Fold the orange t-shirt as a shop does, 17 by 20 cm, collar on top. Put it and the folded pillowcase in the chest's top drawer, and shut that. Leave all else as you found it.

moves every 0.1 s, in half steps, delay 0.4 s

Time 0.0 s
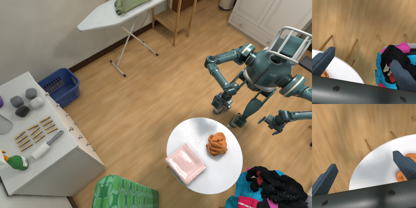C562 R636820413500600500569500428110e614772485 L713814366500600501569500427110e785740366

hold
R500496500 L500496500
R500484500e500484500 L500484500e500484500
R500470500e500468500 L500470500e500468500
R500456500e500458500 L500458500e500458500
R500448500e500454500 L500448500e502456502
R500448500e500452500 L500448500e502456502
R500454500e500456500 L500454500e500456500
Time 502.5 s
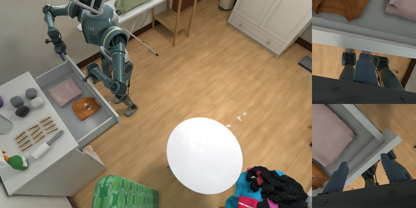C562 R319791507500599488487512598065e290741583 L383812458482598504435485575000e447747405

L490502489
L488502490
L488502490498500502500
L486504486499500504500
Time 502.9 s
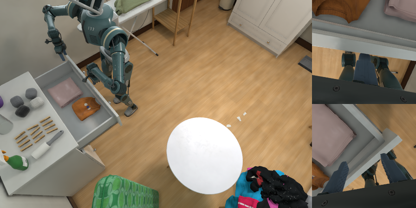C562 R319791507500599488487512598065e290741583 L382812457481598504435484575000e447747405

L479506481497500505500
L474508476497500505500
L471508474497500507500
L469504471497500509500
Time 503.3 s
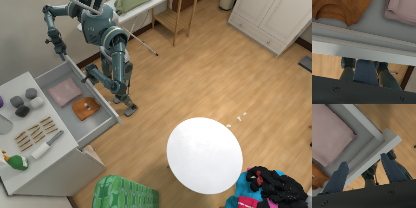C562 R319790507500599488487512598065e290741583 L380812456480598504436484575000e446747405

L466502467495500509500
L464502463495500509500
L461502460495500509500e493488495
L459500458493500509500
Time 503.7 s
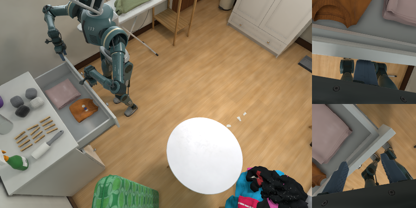C562 R319790507500599488487512598065e290741583 L375813452477597502436483575000e446747405

L457500458493500509500
L454500457494500511500
L454498457492500511500
L454498457492500511500
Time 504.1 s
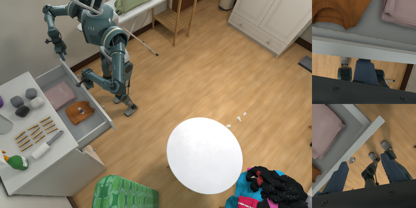C562 R319790507500599488487512598065e290741583 L368814445471596501438481576000e445746405

R498500500 L454498455492500511500
L454498455492500511500
L454498455492500511500
L454498455492500511500e486496498
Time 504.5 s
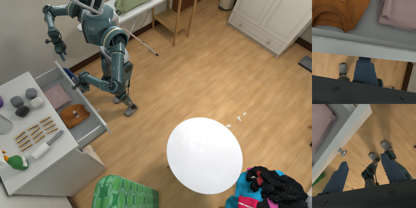C562 R319790507500599488487512598065e290741583 L359814437464593497440480577000e443745404

L454498455494500511500
L456498456494500511500
L456498456492500511500
L456498456492500511500
